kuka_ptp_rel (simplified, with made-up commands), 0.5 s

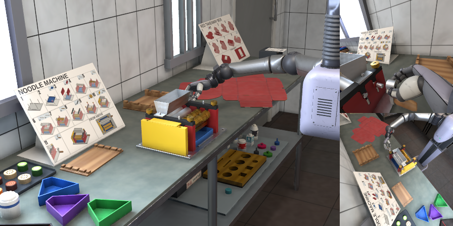R joints 83 51 83 58 -24 -43 -12, 643 -197 100, -5 82 -57, 100 5 0, 16, tips 14 26 105, 20 55 105, 5 53 106, -8 36 47. Torso joints 769. Base. Camera -229 1378 714, 49 -80 -35, -86 -51 -3

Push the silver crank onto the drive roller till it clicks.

PTP_REL {A1 -2.25, A2 0.30, A3 1.09, A4 0.40, A5 2.56, A6 1.70, A7 -1.33}
GRIP(0.7)
